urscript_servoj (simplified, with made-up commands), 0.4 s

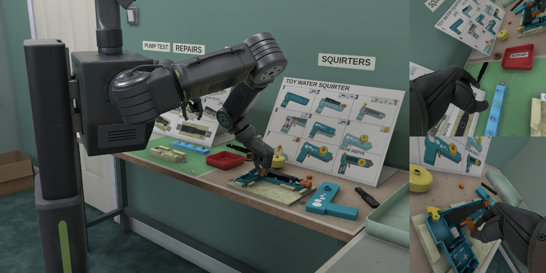R joints 108 5 -131 106 71 -77 144, 480 -46 848, 0 0 -100, 77 -64 0, 0, tips 12 31 105, 13 48 106, 5 38 53, -9 35 47, -18 35 43. L joints 114 100 -117 135 70 -56 25, 395 338 937, 0 0 -100, -97 25 0, 20, tips 13 -17 104, 13 -62 105, 5 -37 62, -8 -34 55, -18 -33 50. Torso joints 680. Base. Camera -129 -1103 1323, 35 89 -29, 93 -37 -1
right: servoj([1.8764, 0.0943, -2.2828, 1.8549, 1.2353, -1.3364, 2.5171])
right: rq_move(255)
right: set_thumb([0.012, 0.031, 0.105])
right: set_index([0.013, 0.048, 0.106])
right: set_middle([0.005, 0.038, 0.053])
right: set_ring([-0.009, 0.035, 0.047])
right: set_little([-0.018, 0.035, 0.043])
left: servoj([1.9834, 1.7527, -2.0401, 2.3499, 1.2149, -0.9804, 0.4369])
left: rq_move(192)
left: set_thumb([0.013, -0.017, 0.104])
left: set_index([0.013, -0.062, 0.105])
left: set_middle([0.005, -0.037, 0.062])
left: set_ring([-0.008, -0.034, 0.055])
left: set_little([-0.018, -0.033, 0.050])
set_torso([0.680])
set_base([0.000, 0.000, 0.0000])

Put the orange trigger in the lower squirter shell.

right: servoj([1.8657, 0.0923, -2.2885, 1.8513, 1.2232, -1.3319, 2.5190])
right: set_thumb([0.014, 0.043, 0.100])
right: set_index([0.015, 0.036, 0.102])
right: set_middle([0.005, 0.038, 0.052])
right: set_ring([-0.009, 0.036, 0.047])
left: set_index([0.013, -0.061, 0.105])
left: set_little([-0.018, -0.033, 0.049])
set_base([0.000, 0.000, 0.0001])
